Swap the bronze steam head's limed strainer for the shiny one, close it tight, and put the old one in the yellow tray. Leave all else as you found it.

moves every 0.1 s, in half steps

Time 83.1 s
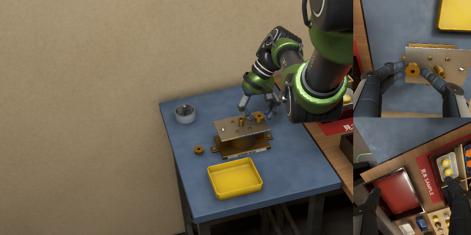C539 R602693502500600500510500600126t500425646i512574647m488574647e634613442 L538717510503600500400503494034t500526645i512475646m488475647e553642427

L500498496502638501500t500496501i500504501m500505500
L501498498502640501500
L501498498502636501500t500495500i500504500m500505500
L501498498502630501500t500499500i500506500m500505500
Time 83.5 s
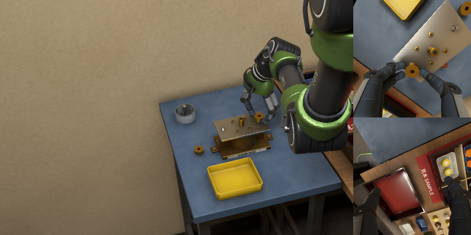C539 R602693502500600500510500600126t500425646i512574647m488574647e634613442 L539717510502600497430504571027t500523646i512478647m488479647e552649413

L501498498502612501500i500506500m500505500
L500498500503574499500m500505500
L500498500503522499500i500506500m500502500
L499498497502462501500t500495499i500504499m500503499
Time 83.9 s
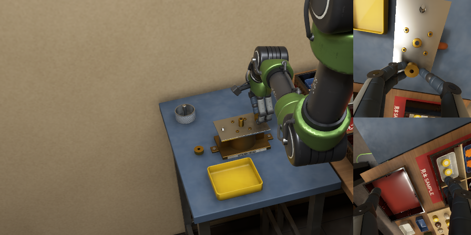C539 R602693502500600500510500600126t500425646i512574647m488574647e634613442 L539717510501600497472503596024t500523646i512481648m488482647e550650409

L499498497500414500500t500489497i500508497m500508497
L501498498500382500500t500484494i500511495m500512495
L501498498500368500500i500511496
L501498498501362503500t500484494i500511496m500512496
